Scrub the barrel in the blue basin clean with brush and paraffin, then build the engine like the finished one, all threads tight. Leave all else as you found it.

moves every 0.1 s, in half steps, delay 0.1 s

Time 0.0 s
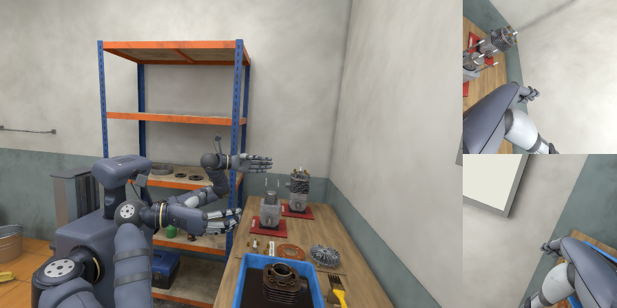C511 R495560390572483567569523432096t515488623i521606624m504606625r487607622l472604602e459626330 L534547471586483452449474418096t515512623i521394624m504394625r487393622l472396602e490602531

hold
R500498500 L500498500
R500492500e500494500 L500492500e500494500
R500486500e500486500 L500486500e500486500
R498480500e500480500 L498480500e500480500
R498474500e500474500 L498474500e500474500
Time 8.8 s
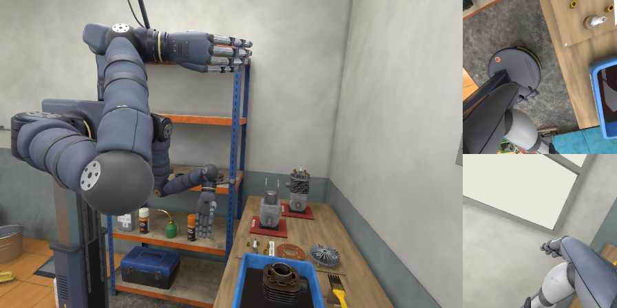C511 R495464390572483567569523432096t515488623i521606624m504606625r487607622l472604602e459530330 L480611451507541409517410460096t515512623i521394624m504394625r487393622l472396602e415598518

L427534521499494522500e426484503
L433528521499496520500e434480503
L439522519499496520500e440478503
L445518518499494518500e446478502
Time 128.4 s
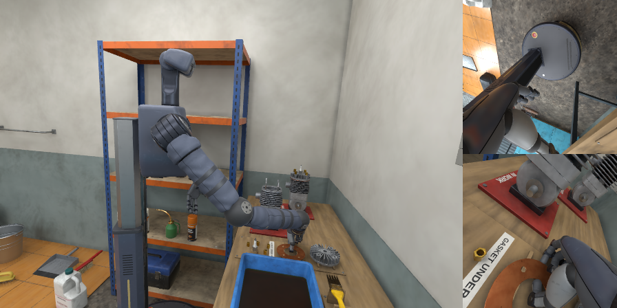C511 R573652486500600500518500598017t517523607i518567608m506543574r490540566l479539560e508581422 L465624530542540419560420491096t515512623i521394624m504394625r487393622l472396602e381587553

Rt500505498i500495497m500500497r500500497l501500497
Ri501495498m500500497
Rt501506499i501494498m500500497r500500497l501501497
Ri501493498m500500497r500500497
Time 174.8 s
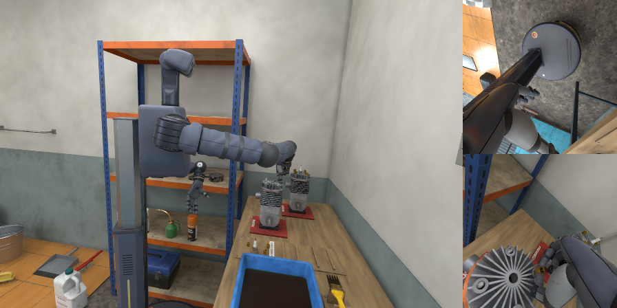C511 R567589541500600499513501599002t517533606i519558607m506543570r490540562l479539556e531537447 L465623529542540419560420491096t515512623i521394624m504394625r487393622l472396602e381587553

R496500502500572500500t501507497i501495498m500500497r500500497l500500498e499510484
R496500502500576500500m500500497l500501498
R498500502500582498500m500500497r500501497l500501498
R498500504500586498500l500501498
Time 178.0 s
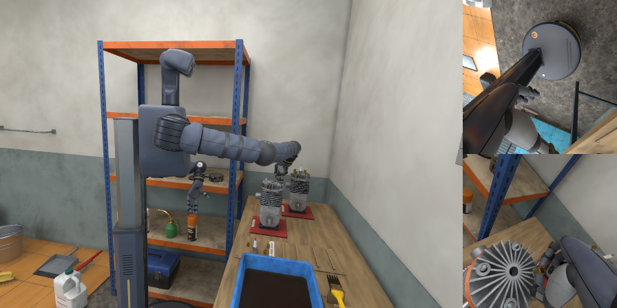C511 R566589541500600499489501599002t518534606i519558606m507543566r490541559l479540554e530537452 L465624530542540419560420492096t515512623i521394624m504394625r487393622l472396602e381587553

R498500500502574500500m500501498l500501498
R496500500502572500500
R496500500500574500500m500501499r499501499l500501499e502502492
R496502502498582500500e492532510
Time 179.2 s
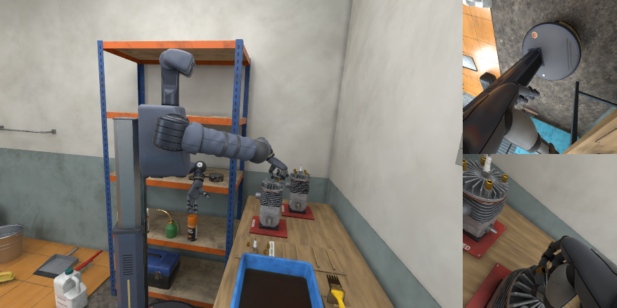C511 R566589541500600501598500481002t517535606i519559607m507545563r490543556l478542551e525538465 L465624530542540419560420492096t515512623i521394624m504394625r487393622l472396602e381587553

R502500498498426502500t501496502i500503500e527494433
R502502496498400502500t501496501
R502500496500392500500t500498500i499503500m500499503r500499502l500499501
R502500498500398500500t500499499m500500506r500499503l501498505e517496427
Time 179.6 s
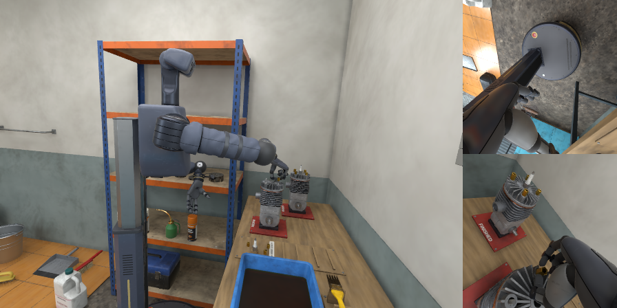C511 R566589541500600499594500535008t518531606i518563608m507544563r490542556l478542551e529537454 L465623529542540419560420491096t515512623i521394624m504394625r487393622l472396602e381587553

R502498502500408500500t500499500m500499507r500499507l500499503e512484451
R502498502502416500500m500500506l501498503
R500500500502420502500m500500505r500500504l501498503
R502500500500424502500r500500502
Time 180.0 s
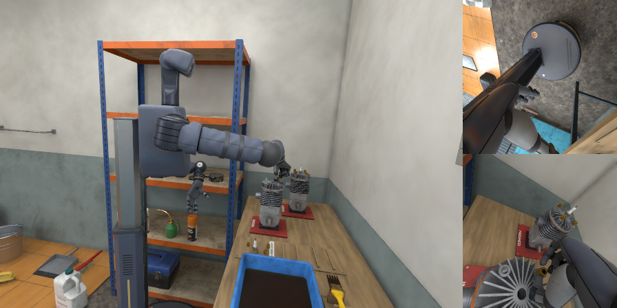C511 R566589541500600499551500586009t517530606i518564608m507543571r490540563l478539556e532536443 L465624530542540419560420492096t515512623i521394624m504394625r487393622l472396602e381587553

R502498500500424500500t500505500i500495500m500500502r500500503l500500503
R500500502500424500500
R500500502500422500500
R498500502502436500500t500499500i500500499
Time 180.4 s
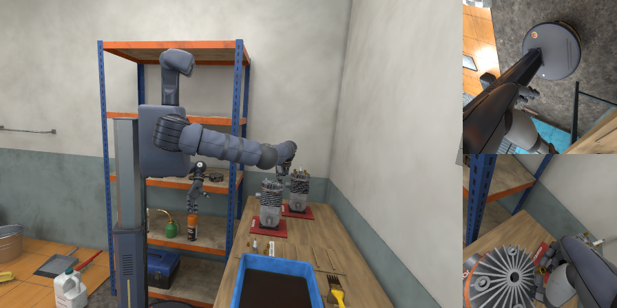C511 R566589541500600499496501600004t517533606i518560608m507543574r490540566l478539559e531539447 L465623529542540419560420491096t515512623i521394624m504394625r487393622l472396602e381587553

R498500502502466500500t500501498i500498498m500500499r500500499l501501499e493488534
R500500500500506498500t501504497i501496498m500500497r500500497l501500497
R502498498498546498500t501506497i501495498l501500497
R500500498500570500500t501506498i501495499m500500497r500500497
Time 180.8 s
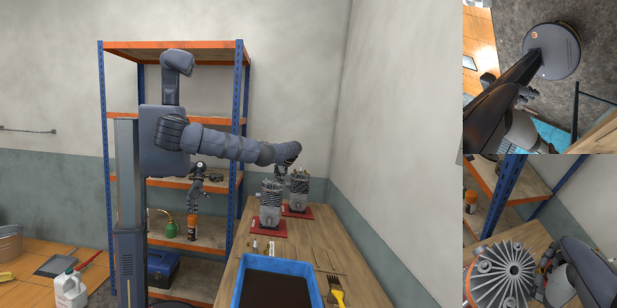C511 R566589541500600500483500599003t518533606i519558606m507543572r490540564l479539557e529538454 L465624530542540419560420492096t515512623i521394624m504394625r487393622l472396602e381587553

R498500498500578500500m500500497r500500497l501500498e516474449
R498500498500576500500t500506498i501494498m500500497l500501498e508484464
R498500500500576500500m500500497r500500497l500500498
R498500500500578500500m500500497l500500498
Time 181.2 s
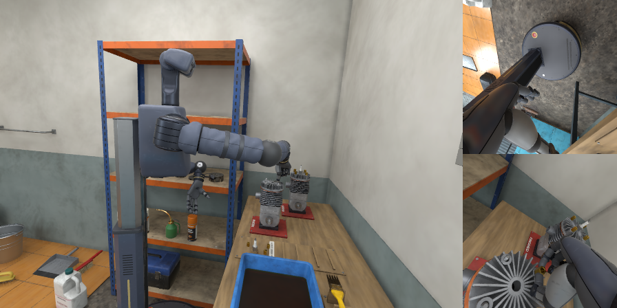C511 R566589541500600500539500592002t518534606i519559607m507544568r490540561l479540554e532536443 L465624530542540419560420491096t515512623i521394624m504394625r487393622l472396602e381587553

R498500500500582500500m500500497r500501497l500501498
R498500500500586500500t501505498m500500497
R498500502498596498500t501504498i501495498m500501498r500501498l500501499
R498500502498606498500m500501498r500501498l500501499
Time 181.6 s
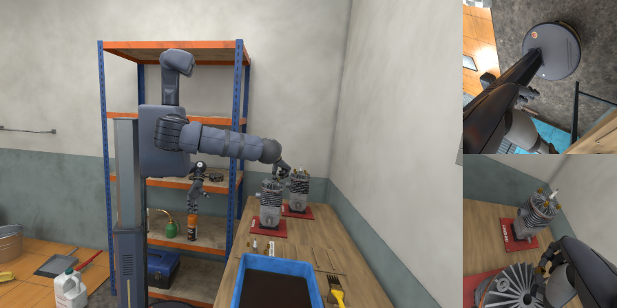C511 R566589540499600501586500551002t518534606i519558608m507544564r490541558l479540552e532534446 L465623529542540419560420491096t515512623i521394624m504394625r487393622l472396602e381587553

R496500502498610500500i500496498e470502595
R498500502498596500500t500502499i500497499
R498500502498556498500t500501500i500499500m500500501r500500501
R498500500498506500500t500499500i500501500l500499501
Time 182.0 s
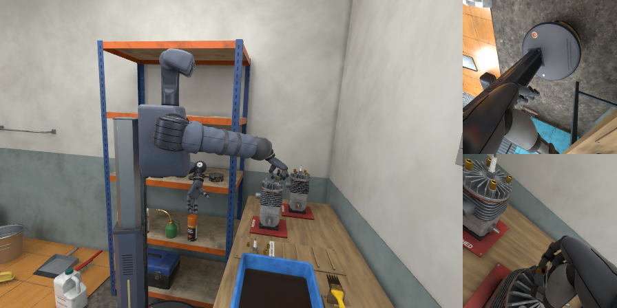C511 R566589541500600501598500481003t517534606i518559608m507545563r490542556l478541551e527535464 L465624530542540419560420491096t515512623i521394624m504394625r487393622l472396602e381587553

R500500498498450500500t500497501i500502500
R502500498498408500500t500496500i500503499e530496417
R502500496500394500500i500503500
R500498498500394502500i500503500m500499503r500499502l501500502e521496421
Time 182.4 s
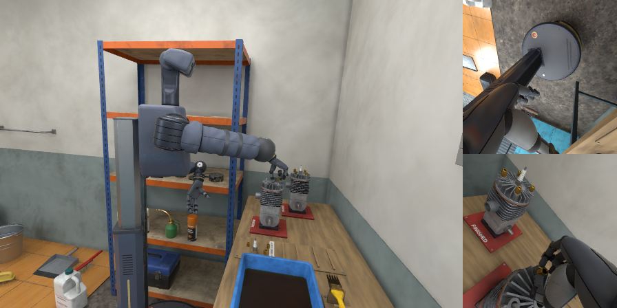C511 R566589541500600500597500525008t517530606i518561608m507545564r490542558l478540552e529535457 L465623530542540419560420492096t515512623i521394624m504394625r487393622l472396602e381587553

R500500500500402500500m500499505r500500503l501498503e513490439
R502498502502412500500m500500506r500500504l501499505
R502498502502420500500i499501500m500500506r500500504
R502500500500424500500m499500505r499500503l500500503
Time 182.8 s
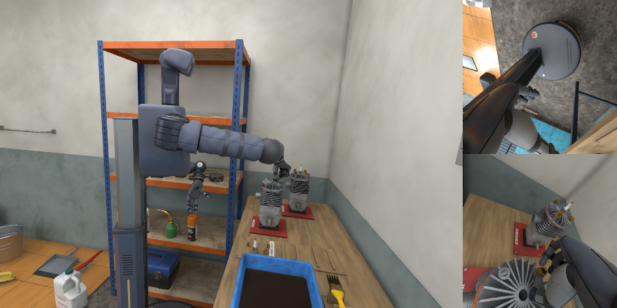C511 R566589541500600499557500582009t517529606i518564608m507544570r490541562l479539556e532534444 L465624530542540419560420492096t515512623i521394624m504394625r487393622l472396602e381587553

R502500500500426500500t501501500i500499500m499500504r500499504l500500503
R500500502500426500500t500505500i500495500r500499503
R500500502500424500500m500500501
R500500502500424500500t500504500
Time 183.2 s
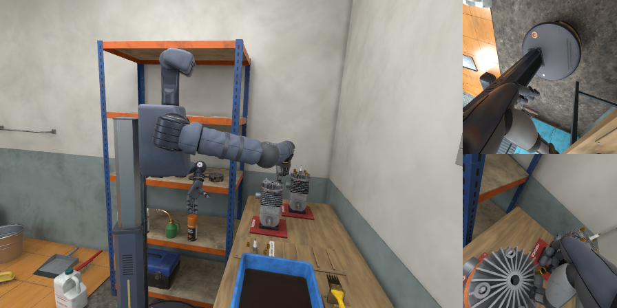C511 R566589541500600499505501600006t517532606i518562608m506543574r490540566l479539560e531538446 L465623529542540419560420491096t515512623i521394624m504394625r487393622l472396602e381587553

R498500502502448500500t500500499i500499499e490494550
R498500502500480500500t501502498i501497498m500500498r500500498l500500498
R500498500498520498500t501505497i501495497m500500497r500500497l501500497
R500500498498556498500m500500497r500500497e516490443
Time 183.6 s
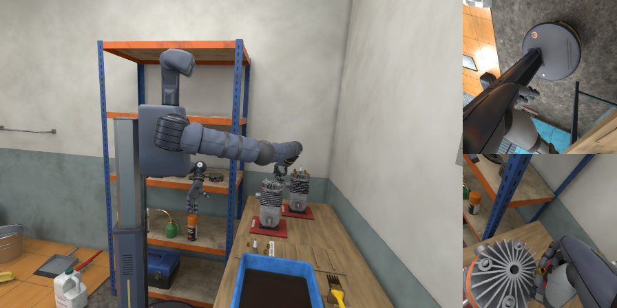C511 R566589541500600500475500597004t518532606i518560607m506543574r490540566l479539559e529538455 L465624530542540419560420492096t515512623i521394624m504394625r487393622l472396602e381587553

R500498498500574500500t501507497i501494498m500500497r500500497l501501497
R498498498502574500500m500500497r500500497
R496500500502572500500m500500497r500500497l500500498
R496500500500570500500t500506497m500500497r500500497l500500498e501498486
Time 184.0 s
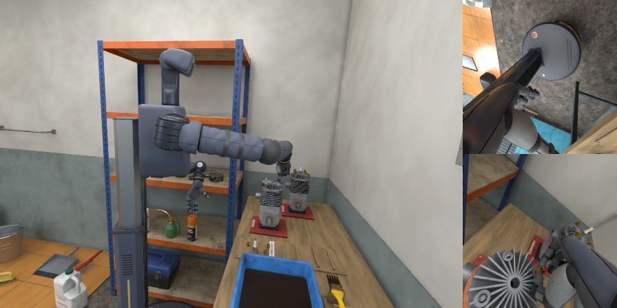C511 R566589541500600500529500596002t518534606i519558607m506543569r490540561l479540555e532534444 L465624529542540419560420491096t515512623i521394624m504394625r487393622l472396602e381587553

R496500500500576500500t500505498i501495498m500500497l500500498e496520502
R498500500500584500500m500500497r500501497l500501498
R498500500498592500500t501504499i501495498m500500497l500501498
R496500502498600500500t501503499i500496498m500501498
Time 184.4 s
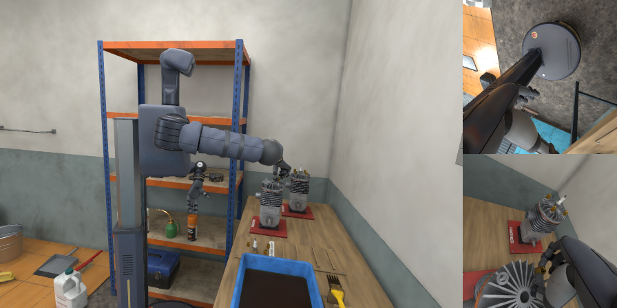C511 R566589540499600501578500563002t517534606i519559608m506543565r491541558l479540553e532535444 L465623529542540419560420491096t515512623i521394624m504394625r487393622l472396602e381587553

R498500502498606498500r499501499l500501499e480498583
R498500502498610498500t500502499i500497498m500501500r499502500
R498498500498590498500t500501499i500498499r500501500
R498500500498546500500t500501500i501500500m500499500r501499500l500499500
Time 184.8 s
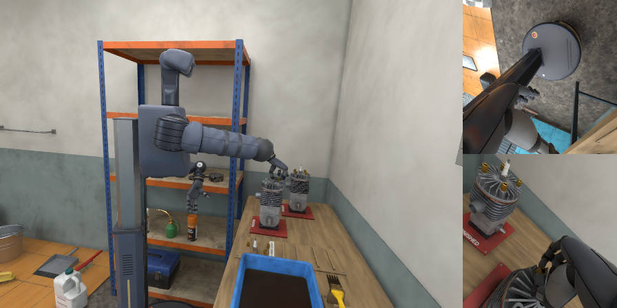C511 R566589541500600501599500490003t517534606i518559608m506545564r490542557l478541551e528535460 L465623529542540419560420491096t515512623i521394624m504394625r487393622l472396602e381587553

R500500500498494500500t500499500i500501500m500499500
R500500498498440500500t500497500i500503500r500499500e524490447
R502500496498404500500t500495501i499504500
R502500496500392502500t501497500i500503500
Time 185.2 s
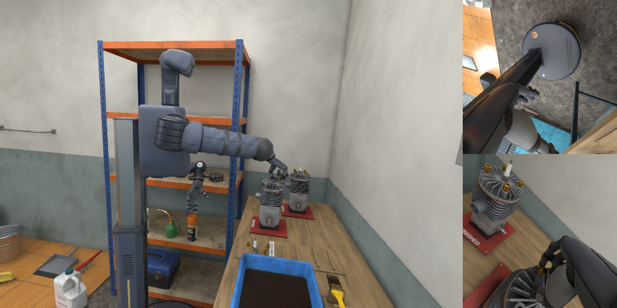C511 R566589541500600500600500509006t517532606i518561608m506544564r491541557l478540551e528535461 L465624530542540419560420492096t515512623i521394624m504394625r487393622l472396602e381587553

R500500498500396502500i500503500m500500504r500499502l500500503
R500500500500406500500m500500506r500499506l501499503e512490443
R500500502502414500500m500499507l501499506
R502498502502420500500m500500506
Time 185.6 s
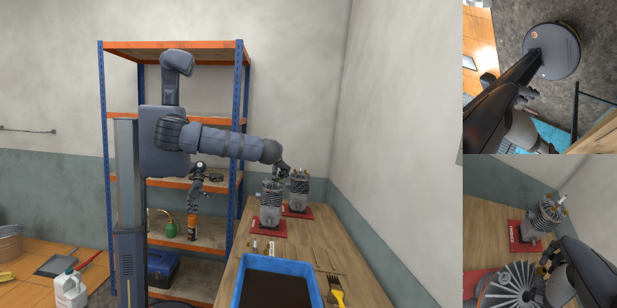C511 R566590541500600499573501569010t518529606i518564608m506543567r491540559l478540554e532534445 L465623529542540419560420491096t515512623i521394624m504394625r487393622l472396602e381587553

R502498500502424500500r500500502l500500504
R504498500500426500500t500503500i500497500m500501503r499500503
R502500502500426500500t500505500i500495500
R500502502500424500500i500495500
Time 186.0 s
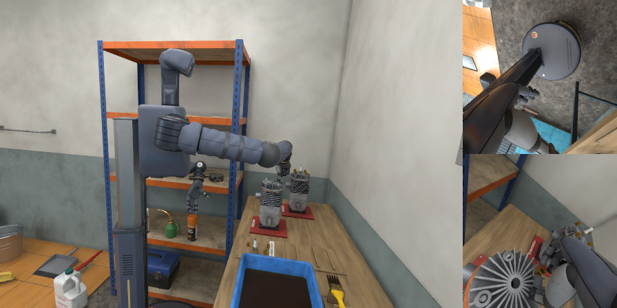C511 R566589541500600500516500599008t518531606i518563608m506544574r490540565l479539559e532537444 L465623529542540419560420491096t515512623i521394624m504394625r487393622l472396602e381587553

R498500502500428500500t499500500i500499500
R496500502500454500500t500500499i500499499m500500499r500501500e490490546
R496498500500482500500t500503497i501496497m500500497r500501498l500500498
Rt501506497i501494497r500500497l501500497
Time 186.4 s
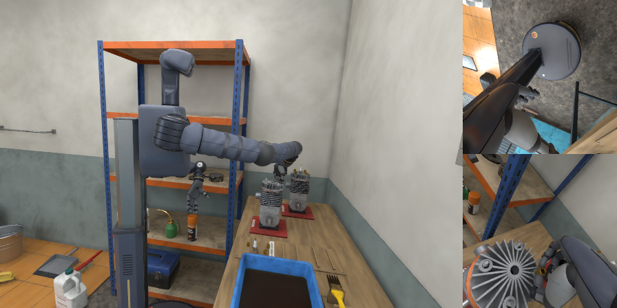C511 R566589541500600500474500597006t518531606i518560608m506544574r490540565l478539559e529538455 L465624530542540419560420492096t515512623i521394624m504394625r487393622l472396602e381587553

Ri501496498m500500497r500500497
Rt500506498i500495498m500500497r500500497l501501498
Rt500503499i500497499m500500497r500500497l501500498
Ri500498500m500500497l500500498
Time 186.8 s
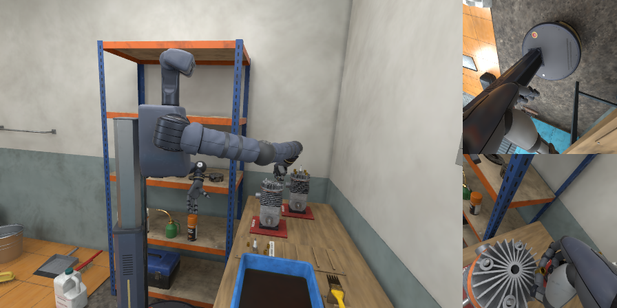C511 R566589541500600500474500596003t518533606i518558607m506544570r490540562l479540556e529538455 L465624530542540419560420491096t515512623i521394624m504394625r487393622l472396602e381587553

Rt500502499m500500497r500501498l500500498
R500500500500518500500
R502500500498548498500l500501499
R500500500498570498500e518480443
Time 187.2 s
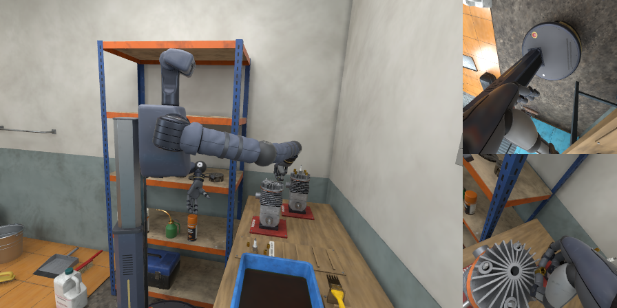C511 R566589541500600500484500599003t518533606i518558607m506544566r490541559l479540554e530538453 L465624530542540419560420492096t515512623i521394624m504394625r487393622l472396602e381587553

R500500500502574500500r500501500
R498500498502572502500
R498500500500570502500i501497498e503492486
R498502500500576500500t500504499i501495498r500500499e496526500
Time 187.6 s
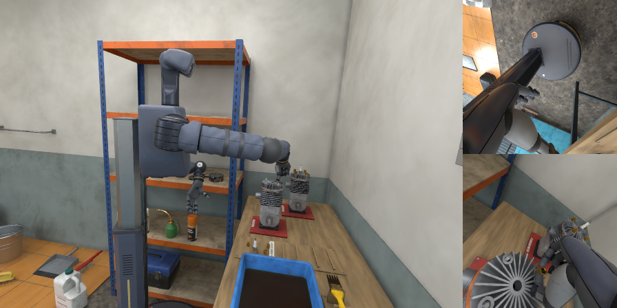C511 R566589541500600500531500595003t518534606i518559608m506544566r490542559l478541553e533533443 L465623529542540419560420491096t515512623i521394624m504394625r487393622l472396602e381587553

R498500500500586500500m500501498r500501498l500500499
R500500498500594500500t501505498i501494497
R500500498500600500500m500501498r500501498l500501498
R498500500500606500500t501503498
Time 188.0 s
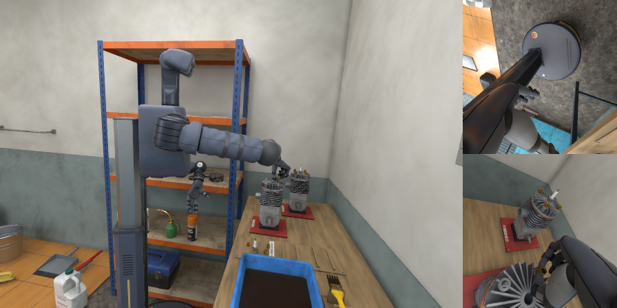C511 R566589541500600500586500551003t518534606i518559608m506545564r490543557l478541552e532536446 L465624530542540419560420491096t515512623i521394624m504394625r487393622l472396602e381587553

R498500500498610500500t500503499i501495497m500500499
R498500500498598500500t500502499i500497498
R496500500498556500500t500501500i500499500
R496500498498506500500t500499500i500501500m500500501l500500501
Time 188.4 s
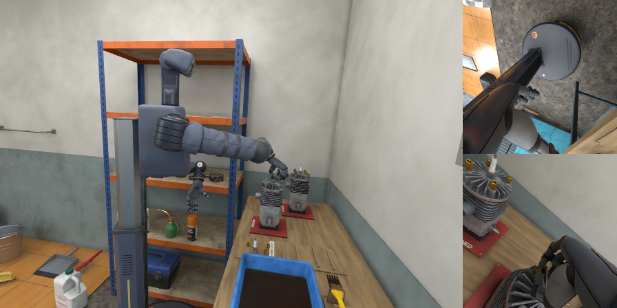C511 R566589541500600501599500486003t517534606i518558608m506545563r490543556l478542551e526538464 L465624530542540419560420491096t515512623i521394624m504394625r487393622l472396602e381587553

R500500498498450502500t500498500i500502500e520494453
R500502496498410502500t501496500i500503499
R500500496500394502500i500503500
R500500498500394502500t500498500i499503500m500499504r500499502l501498503e521496419
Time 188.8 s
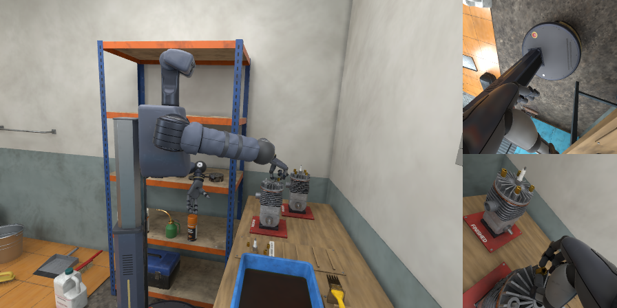C511 R566589541500600499599500515006t517532606i518561608m506545564r490543556l478542552e529537456 L465624530542540419560420492096t515512623i521394624m504394625r487393622l472396602e381587553

R500500500500404500500m500499505r500497504l500499503e513488439
R500500502502412500500m500500506r500498506l501498505
R502500502502418502500m500500505r500499503
R502500500500422502500m500500504r500500502l501499503
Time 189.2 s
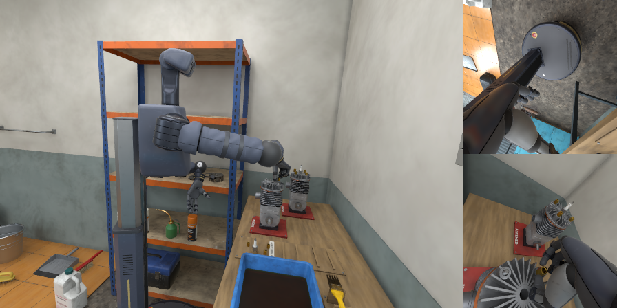C511 R565589541501600499557500582009t518530606i518564608m506544570r490540562l478540556e532536443 L465624530542540419560420492096t515512623i521394624m504394625r487393622l472396602e381587553

R502498500500424502500t500501500i500498500m500500503r500500504l500500503
R500498502502424502500t500505500i501495500m500500502
R500500502502424500500
R500502502500426498500
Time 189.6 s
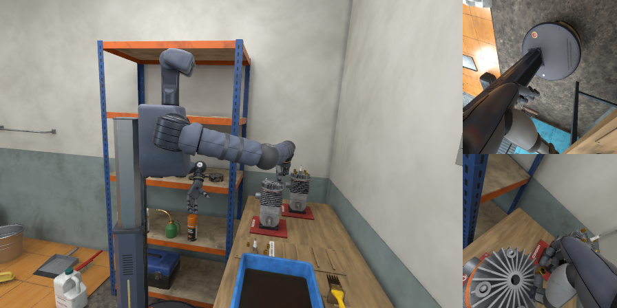C511 R566589541500600500510500599007t518531606i518562608m506544574r490540565l478539560e531539446 L465623529542540419560420491096t515512623i521394624m504394625r487393622l472396602e381587553

R500500502500450500500t500499499i500499499e488488551
R498500502500484500500t500501498i500497498m500500498r500500498l501500498
R500500500498526498500t501505497i501495497m500500497r500500497l501500497
R502500498498560498500m500500497r500500497e516492441
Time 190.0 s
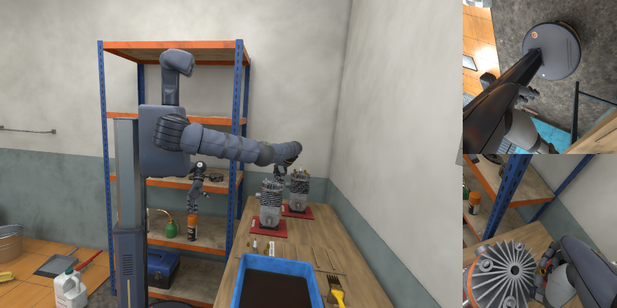C511 R566589541500600500478500598004t518532606i518558607m506544573r490540565l479539559e529539455 L465624530542540419560420492096t515512623i521394624m504394625r487393622l472396602e381587553

R500498498500574500500t500507497i501495498m500500497r500500497l501500497
R498500498502574500500i501494498m500500497r500500497
R498500500502572500500t500506498m500500497r500500497l500500498e505494472
R498500500500572500500i501493497m500500497r500500497l500500498e498516492
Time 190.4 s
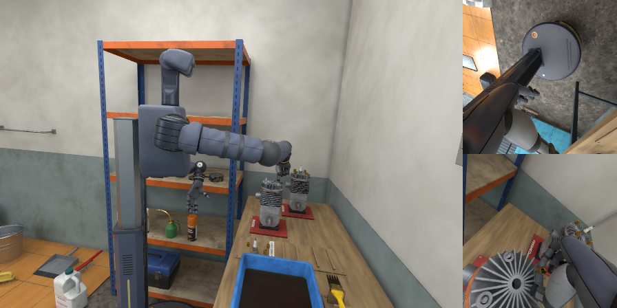C511 R566589541500600500524500597003t518534606i519559607m507544569r490540561l479539556e532536444 L465623529542540419560420491096t515512623i521394624m504394625r487393622l472396602e381587553

R500500500500578500500m500500497l500500498
R498500500500584500500t500505498i500494497m500500497r500501497l500501498
R498500498498590500500t500504498i500495497m500500497l500501498
R498500498498600500500i501495498
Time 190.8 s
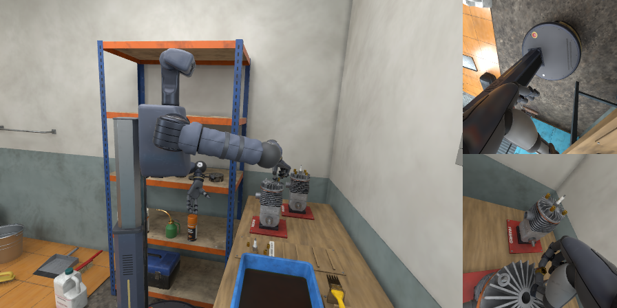C511 R566589541500600500579500561002t518534606i518559608m507544565r491541558l479540553e532537444 L465624530542540419560420491096t515512623i521394624m504394625r487393622l472396602e381587553

R498500498500608500500t500503499i501496498m500501498r499501499l500501499
R498500498500610500500m500501499r499502499e470498597
R496500498498586500500t500501500i500498499r500501500
R496500500498542500500t500500499i499500500m500499501r501499501l500499500
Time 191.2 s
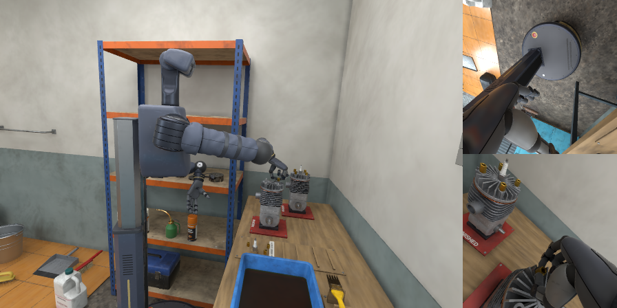C511 R566589541501600501599499489003t518534606i519559608m507545563r490542556l478541551e527538460 L465624530542540419560420491096t515512623i521394624m504394625r487393622l472396602e381587553

R498500498498488502500t500499500i500501500
R500500496498434502500t500497500i500502500r500499500
R500500496500402502500t500495500i500503499e532496413
R500500498500392502500t500497500
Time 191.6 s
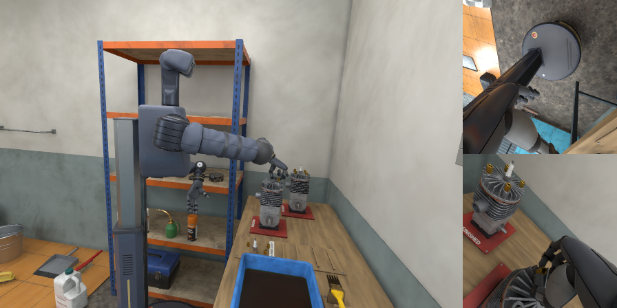C511 R566589541500600500599500511006t518532606i518561608m507544564r491541557l478540552e528538460 L465624530542540419560420492096t515512623i521394624m504394625r487393622l472396602e381587553

R502500500500398500500
R500500502500408500500i499502500m500500504r500500503l501499502e510496448
R500500502502414500500m500500506l501499505e509488468
R502498500502418502500m500500506r500500507
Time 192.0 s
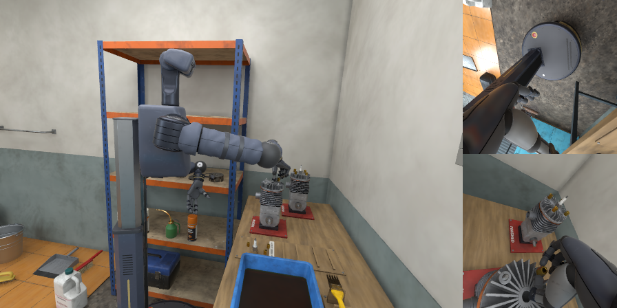C511 R566589541500600499566500575009t518530606i518564607m507544566r491540558l479540553e532537445 L465623530542540419560420491096t515512623i521394624m504394625r487393622l472396602e381587553

R502500500500422502500m500500506
R502500500502426500500t500504500i501496500m500500505r499500505l500500504
R500500502502424500500
R500500502500422500500t500504500i501495500
